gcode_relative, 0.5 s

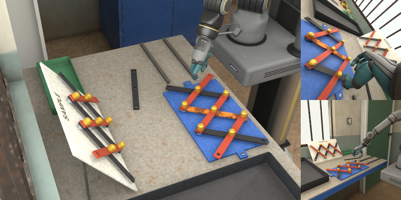R 382 218 83, 0 0 -100, 82 58 0, 16, tips 14 19 90, 14 59 91, 5 36 62. Base. Camera 907 1035 830, -31 -68 -66, -92 40 2

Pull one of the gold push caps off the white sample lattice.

G91 G1 X0.0 Y-0.7 Z-10.4 A0.0 B0.0 C0.0 S14.8
M100 (thumb) 0.0 0.1 0.0
M100 (index) -1.0 0.1 -0.1
M100 (middle) 0.0 0.0 0.9
